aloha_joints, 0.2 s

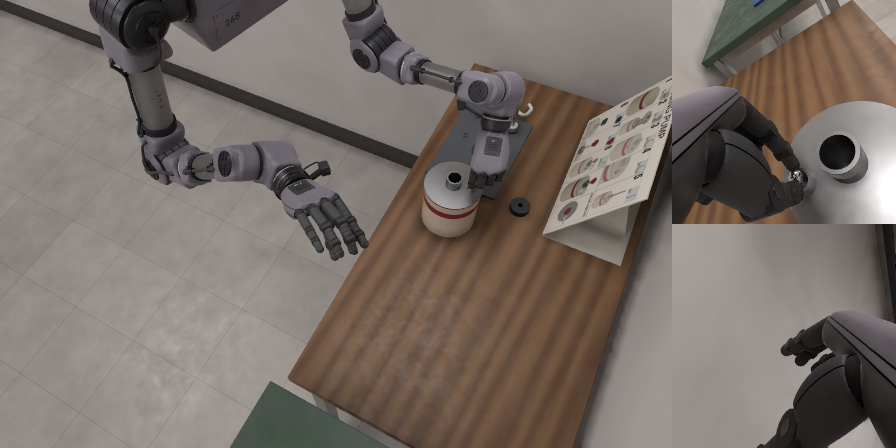R joints -7 9 136 152 36 -158, 524 -238 465, 83 -30 -46, 49 0 87, 96, tips 15 -12 123, 26 105 124, 5 106 125, -16 106 122, -40 102 103. L joints 14 4 92 36 -86 -57, 505 204 172, -1 0 -100, -50 87 0, 2, tips 15 -33 124, 21 -57 126, 5 -44 70, -11 -40 62, -27 -38 56. Torso joints 607. Base. Camera 850 -522 1240, -40 34 -85, 72 69 -7
[0.248, 0.070, 1.597, 0.620, -1.506, -0.988, 0.03, 0.015, -0.033, 0.124, 0.021, -0.057, 0.126, 0.005, -0.044, 0.070, -0.011, -0.040, 0.062, -0.027, -0.038, 0.056, -0.114, 0.158, 2.370, 2.651, 0.623, -2.762, 1.00, 0.015, -0.012, 0.123, 0.026, 0.105, 0.124, 0.005, 0.106, 0.125, -0.016, 0.106, 0.122, -0.040, 0.102, 0.103, 0.607, 0.000, 0.000, 0.000]

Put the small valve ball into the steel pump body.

[0.247, 0.069, 1.590, 0.619, -1.497, -0.994, 0.00, 0.016, -0.036, 0.124, 0.021, -0.053, 0.125, 0.005, -0.044, 0.070, -0.011, -0.040, 0.062, -0.027, -0.038, 0.056, -0.114, 0.158, 2.370, 2.652, 0.623, -2.762, 1.00, 0.015, -0.012, 0.123, 0.026, 0.105, 0.124, 0.005, 0.106, 0.125, -0.016, 0.106, 0.122, -0.040, 0.102, 0.103, 0.607, 0.000, 0.000, 0.000]
